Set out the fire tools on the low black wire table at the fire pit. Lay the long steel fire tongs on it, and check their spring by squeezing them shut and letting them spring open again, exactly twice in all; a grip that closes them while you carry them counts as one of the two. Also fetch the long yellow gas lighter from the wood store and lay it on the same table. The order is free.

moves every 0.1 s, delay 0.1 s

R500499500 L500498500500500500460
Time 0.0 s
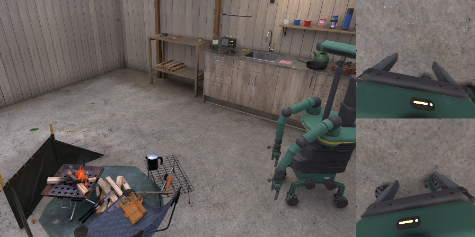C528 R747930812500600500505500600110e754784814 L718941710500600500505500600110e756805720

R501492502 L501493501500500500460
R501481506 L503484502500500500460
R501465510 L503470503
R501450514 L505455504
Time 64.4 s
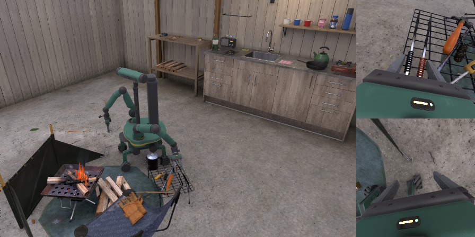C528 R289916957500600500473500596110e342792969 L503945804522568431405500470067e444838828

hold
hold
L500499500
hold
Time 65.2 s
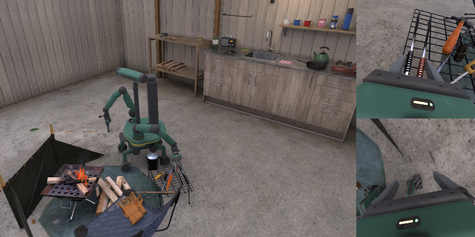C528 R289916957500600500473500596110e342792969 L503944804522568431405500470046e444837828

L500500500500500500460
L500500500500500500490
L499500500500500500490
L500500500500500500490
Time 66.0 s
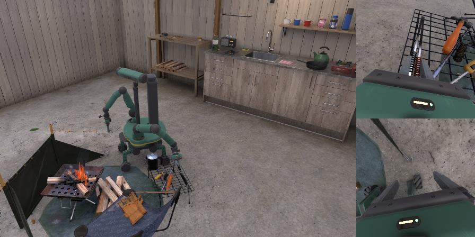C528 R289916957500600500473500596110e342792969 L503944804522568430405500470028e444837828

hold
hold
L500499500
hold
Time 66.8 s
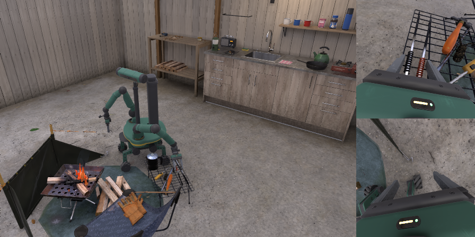C528 R289916957500600500473500596110e342792969 L503942805522568430405500470067e443835829

L496454513
L495444514
L495440514
L496443512
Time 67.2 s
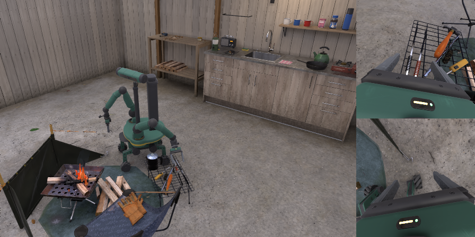C528 R289916957500600500473500596110e342792969 L501920811523568430405500469100e435819834

L497455509
L498471505
L499486502
hold
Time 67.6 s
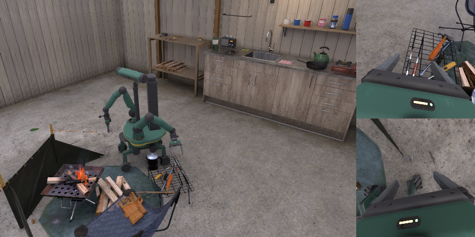C528 R289916957500600500473500596110e342792969 L500906814522568430405500470100e429810839

hold
hold
hold
hold
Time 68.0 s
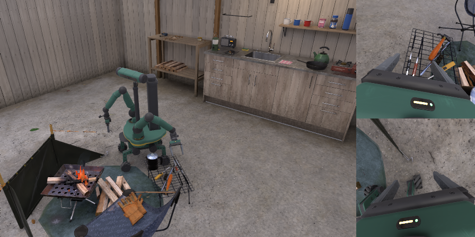C528 R289916957500600500473500596110e342792969 L500906814522568430405500470100e429810839

hold
hold
hold
hold
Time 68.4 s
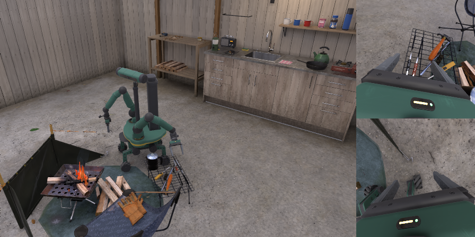C528 R289916957500600500473500596110e342792969 L500906814522568430405500470100e429810839

hold
hold
hold
hold
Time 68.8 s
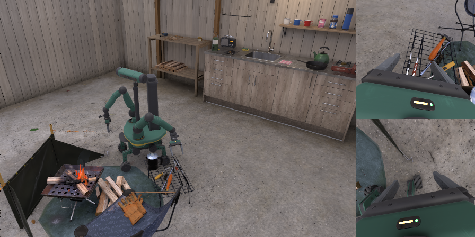C528 R289916957500600500473500596110e342792969 L500906814522568430405500470100e429810839

hold
hold
hold
hold
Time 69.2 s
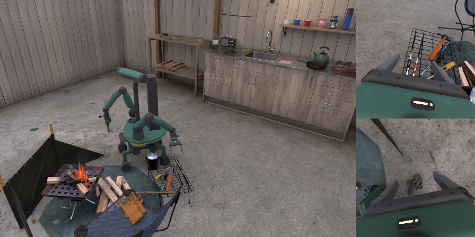C528 R289916957500600500473500596110e342792969 L500906814522568430405500470100e429810839

done
